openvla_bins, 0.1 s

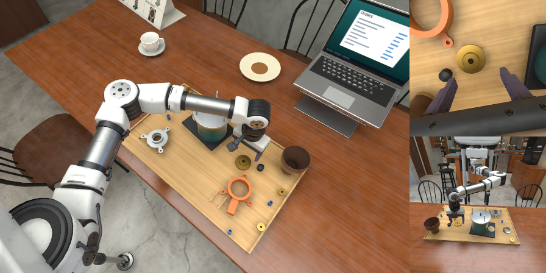R 148 52 830, 2 51 86, -78 -53 33, 76. Base. Camera 1537, -2 -51 -86

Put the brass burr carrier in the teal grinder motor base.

126 134 127 128 132 135 176 128 128 128
